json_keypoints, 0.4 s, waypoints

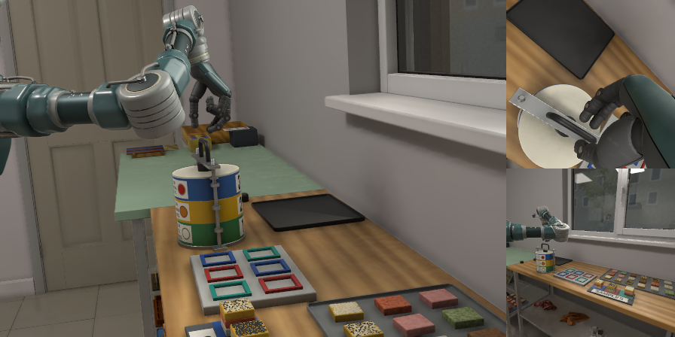R 426 -346 1108, -30 19 -93, 77 -52 -36, 20, tips 15 29 125, 24 64 126, 6 64 126, -10 40 66, -22 39 60. Base. Camera -594 -1382 1272, 74 65 -18, 65 -76 -7
{"arm": {"points": [462.4, -368.7, 1219.8, 410.3, -335.8, 1114.9, 441.4, -356.8, 1100.6], "thumb": [15.2, 29.1, 124.5], "index": [23.8, 64.4, 125.5], "middle": [6.2, 64.2, 125.7], "ring": [-9.7, 40.2, 65.8], "little": [-21.5, 39.2, 59.7]}, "base": [0.0, 0.0, 0.000]}

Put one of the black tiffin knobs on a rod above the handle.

{"arm": {"points": [462.3, -368.8, 1219.8, 392.1, -323.7, 1123.2, 459.5, -369.2, 1092.1], "thumb": [15.0, -11.3, 123.2], "index": [16.4, 105.0, 124.2], "middle": [6.0, 42.9, 78.5], "ring": [-9.8, 40.3, 65.5], "little": [-21.2, 39.3, 59.1]}, "base": [0.0, 0.1, 0.000]}
